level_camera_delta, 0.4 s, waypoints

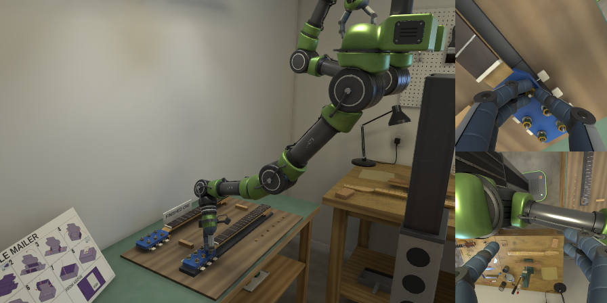R 504 -75 1457, 12 98 -13, -83 17 54, 90, tips 0 -54 146, 12 53 147, -12 53 147. L -65 747 1245, 0 100 2, 20 2 -98, 2, tips 0 12 144, 12 -7 146, -12 -7 146. Base. Camera 1672, 0 27 96, 100 -1 0

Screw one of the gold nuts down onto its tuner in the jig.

R500500500500500500501t500500500i500500500m500500500 L498499499499635501498t500496498i500503499m500501500 B500500500
